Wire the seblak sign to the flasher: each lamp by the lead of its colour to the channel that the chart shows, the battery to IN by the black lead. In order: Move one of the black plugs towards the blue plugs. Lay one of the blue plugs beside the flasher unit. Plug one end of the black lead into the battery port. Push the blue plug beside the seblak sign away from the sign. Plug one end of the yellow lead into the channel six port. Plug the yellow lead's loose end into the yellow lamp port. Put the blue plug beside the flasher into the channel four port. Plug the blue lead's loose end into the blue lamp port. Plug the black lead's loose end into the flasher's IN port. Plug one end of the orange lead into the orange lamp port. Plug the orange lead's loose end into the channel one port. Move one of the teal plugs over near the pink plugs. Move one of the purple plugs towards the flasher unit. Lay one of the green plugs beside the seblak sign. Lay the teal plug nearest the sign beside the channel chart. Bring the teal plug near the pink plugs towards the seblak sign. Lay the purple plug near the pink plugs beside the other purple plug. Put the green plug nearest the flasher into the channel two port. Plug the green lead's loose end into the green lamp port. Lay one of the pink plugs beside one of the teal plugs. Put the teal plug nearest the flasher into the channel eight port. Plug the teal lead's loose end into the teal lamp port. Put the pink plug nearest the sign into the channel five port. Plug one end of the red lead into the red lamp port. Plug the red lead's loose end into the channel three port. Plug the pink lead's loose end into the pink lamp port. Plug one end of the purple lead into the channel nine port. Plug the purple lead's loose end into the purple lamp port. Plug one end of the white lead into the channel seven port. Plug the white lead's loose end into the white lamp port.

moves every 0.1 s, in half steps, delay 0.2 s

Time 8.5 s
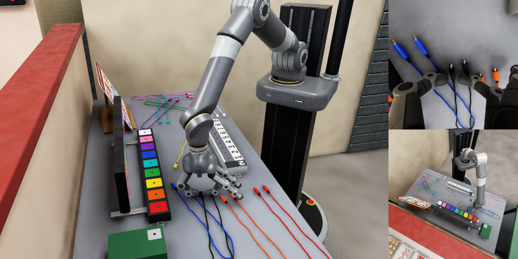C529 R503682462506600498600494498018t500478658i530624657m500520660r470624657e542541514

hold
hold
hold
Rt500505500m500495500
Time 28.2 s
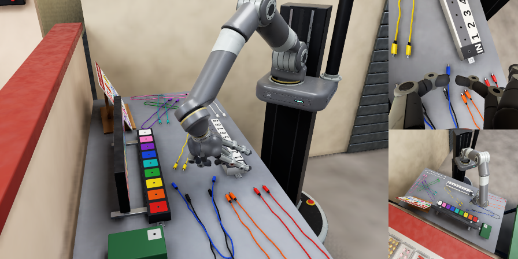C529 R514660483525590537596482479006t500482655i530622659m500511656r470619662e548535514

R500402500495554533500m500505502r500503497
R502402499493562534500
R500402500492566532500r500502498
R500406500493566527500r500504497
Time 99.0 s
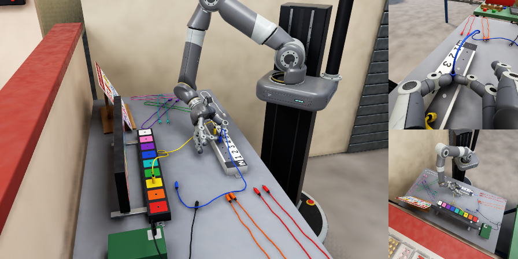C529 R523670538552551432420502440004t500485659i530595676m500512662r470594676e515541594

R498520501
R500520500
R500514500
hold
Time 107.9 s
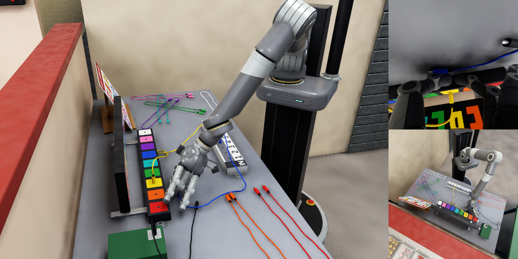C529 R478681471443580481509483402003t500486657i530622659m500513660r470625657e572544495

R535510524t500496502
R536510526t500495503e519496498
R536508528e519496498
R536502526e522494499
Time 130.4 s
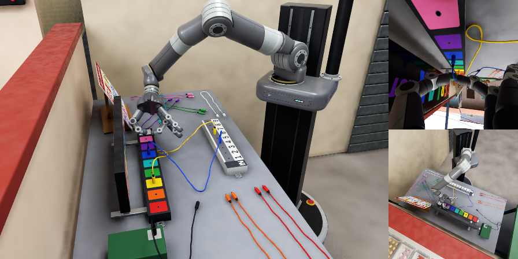C529 R451654526499565424600504502013t500481658i530621660m500517660r470623659e518548537

R500406500504486529500i500501499
R502416499507478545500i500501499
R502430499510470557500e559438500
R503454497515466563500
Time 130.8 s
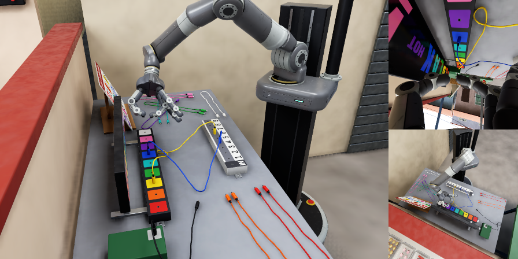C529 R451634526492567426596525513013t500481658i530623658m500517660r470623659e529532538

R504474498519466566500
R504490498520466565500
R502500499521466563500
R509514490524470548500
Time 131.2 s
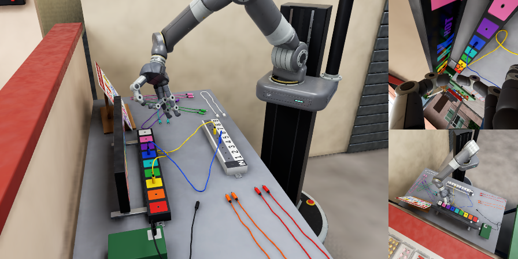C529 R452627526476569431565563541013t500481658i530623658m500517660r470623659e541522539

R517526475524474533500
R532526449525478513500
R545516423529482491500
R558506400533484476500e558506433
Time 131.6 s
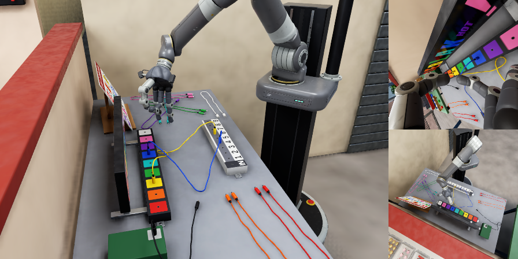C529 R456632520472574439536567565013t500481658i530623658m500517660r470623659e547519535

R567500385537482470500e555520423
R568498378537480466500
R568500378536480464500
R568502378536480462500
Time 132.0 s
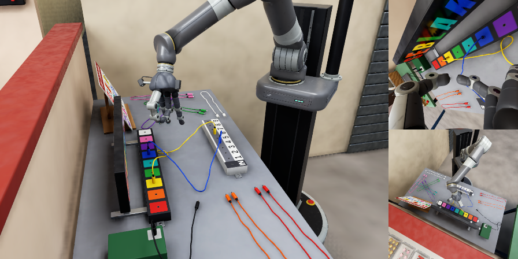C529 R470633496497591458536540584013t500481658i530623658m500517660r470623659e559523520

R571504379533480461500
R568514387529482461500
R561530396528484464500
R551550409523486468500
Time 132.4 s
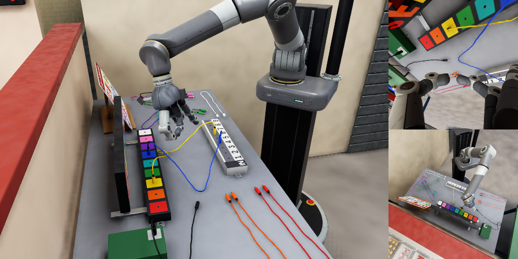C529 R486634471527595484529508595013t500481658i530623658m500517660r470623659e557536507

R543574424516488473500
R530590449511492480500
R515600476503498488500
R506598493499500494500
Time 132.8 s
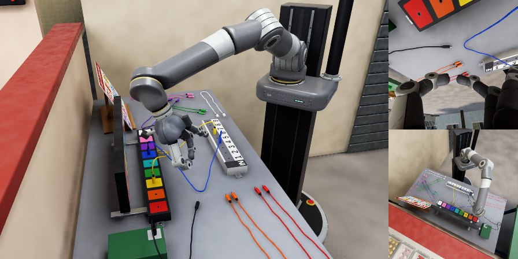C529 R496648454546589501519489597013t500481658i530623658m500517660r470623659e547558499

R502586499
R500568500
R498544501
R499522503
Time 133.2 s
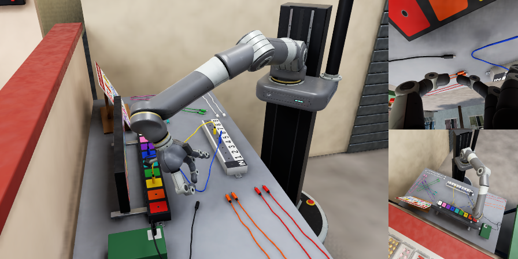C529 R497667453549587501518488598013t500481658i530623658m500517660r470623659e543570496

R499508503
hold
hold
R500518500t500504500m500497500r500502498
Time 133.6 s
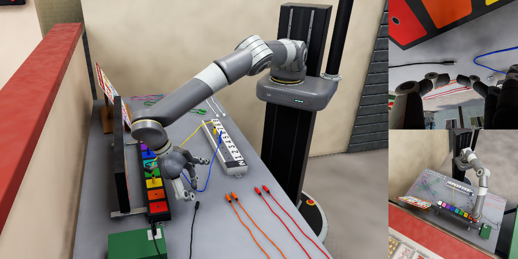C529 R496671453548588501519489598013t500481658i530623658m500517660r470623659e543572496

R500536500t500505498i500500499m500493497r500500499
R500544500t500503500i500501499m500497500r500502498
R500542500t500505497i500500499m500491495r500501499
R500532500t500500501i500504497m500501502r500505496
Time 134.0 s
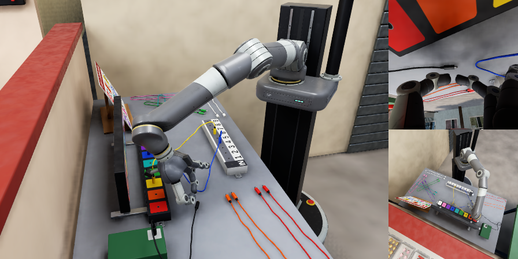C529 R496677453548588501519488598005t500484657i530621660m500512659r470620661e542576496

R500522500i500505496
R500514500i500503497m500504503
R500508500i500503497
R504504500e510504493
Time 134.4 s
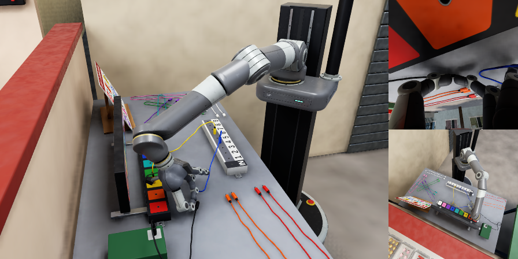C529 R496682453548588501519489598004t500485658i530623658m500513660r470624657e541580496

R511500500
R520498495i500501499
R528498494
R536500493
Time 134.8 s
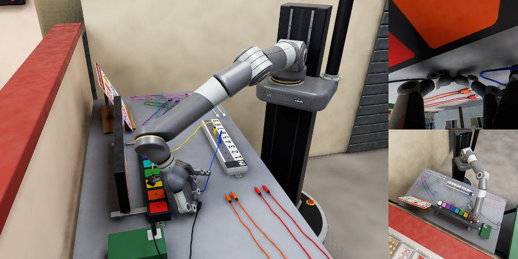C529 R499683453548588501519489598005t500485658i530624657m500513660r470625657e544579494

R541500493
R541500493
R541500493
R542500492
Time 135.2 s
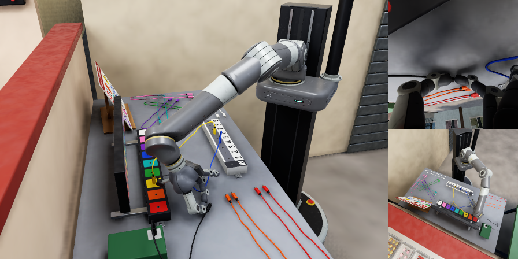C529 R507683451548588501519489598005t500484658i530625657m500513660r470625657e551575491

R541498493
R521492497
R500480500
R492462501
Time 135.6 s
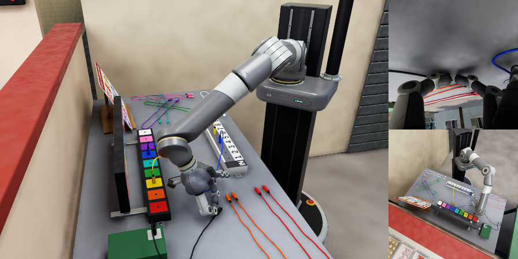C529 R515682450548588501519489598005t500484658i530625657m500513660r470625657e556571489

R494452501500498500500
R496466502
hold
hold
